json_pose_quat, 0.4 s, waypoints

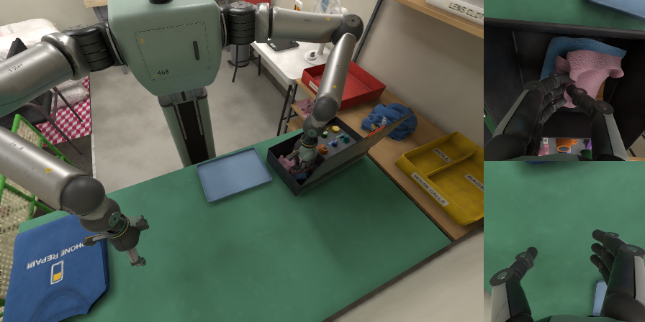R 539 -273 128, -1 0 -100, -100 0 1, 88, tips 0 -54 145, 23 51 147, 0 52 147, -23 52 147. L 414 374 58, -1 1 -100, -99 -16 1, 0, tips 0 12 146, 23 2 145, 0 -6 148, -23 -1 145. Base. Camera 828 -50 820, -55 21 -81, 36 93 0
{"right": {"position": [0.539, -0.273, 0.128], "rotation": [0.003, 0.708, -0.706, -0.001], "gripper": 0.088, "thumb": [0.000, -0.054, 0.145], "index": [0.023, 0.051, 0.147], "middle": [0.000, 0.052, 0.147], "ring": [-0.023, 0.052, 0.147]}, "left": {"position": [0.414, 0.374, 0.058], "rotation": [0.000, -0.762, 0.648, 0.005], "gripper": 0.000, "thumb": [0.000, 0.012, 0.146], "index": [0.023, 0.002, 0.145], "middle": [0.000, -0.006, 0.148], "ring": [-0.023, -0.001, 0.145]}, "base": [0.000, 0.000, 0.000]}

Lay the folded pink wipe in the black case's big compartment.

{"right": {"position": [0.539, -0.273, 0.129], "rotation": [0.003, 0.708, -0.706, -0.002], "index": [0.023, 0.052, 0.147]}, "left": {"position": [0.414, 0.377, 0.058], "rotation": [0.001, -0.762, 0.648, 0.002], "thumb": [0.000, 0.000, 0.141], "index": [0.023, 0.004, 0.144], "middle": [0.000, 0.003, 0.144], "ring": [-0.023, 0.000, 0.145]}}
